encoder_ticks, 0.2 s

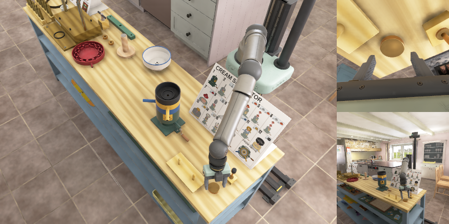R joints -35 72 -13 49 29 46 135, 683 407 845, 16 26 -95, -86 50 0, 71. Torso joints 578. Base. Camera 1159 660 2049, -38 -47 -80, -78 62 0
1649,2871,1901,2609,2373,2570,3586,71,578,0,0,2048

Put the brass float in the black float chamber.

1649,2875,1901,2607,2374,2567,3585,71,578,0,0,2048
